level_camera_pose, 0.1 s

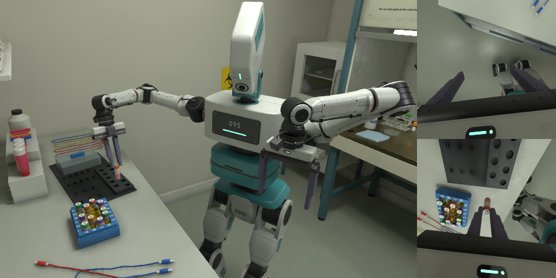R -376 611 1103, 19 95 -24, 80 0 60, 20. L 227 501 729, 0 100 0, -83 0 56, 128. Base. Camera 781, 1 41 91, 100 -2 0
R406653526519595476580500560020 L557625432500600500417500556128 B500500500

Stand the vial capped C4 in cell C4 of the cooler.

R403653512518595475582500557000
